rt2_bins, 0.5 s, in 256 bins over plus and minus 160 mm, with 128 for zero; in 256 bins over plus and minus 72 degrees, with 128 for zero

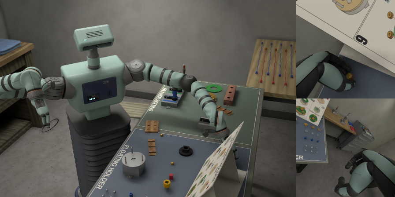R 456 -333 1208, 0 0 -100, 100 0 0, 14, tips 14 21 91, 14 58 92, 5 36 62. L 680 420 908, 0 0 -100, -97 -25 0, 21, tips 13 -22 104, 20 -56 106, 5 -56 106. Base. Camera 1662 -436 1952, -79 36 -49, 43 90 -3

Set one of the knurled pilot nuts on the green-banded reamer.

0 128 128 128 128 128 128 209 128 128 128 128 128 128 128 128 128 128 128 128 128 128 128 241 128 123 128 128 136 128 128 136 128 128 128 128
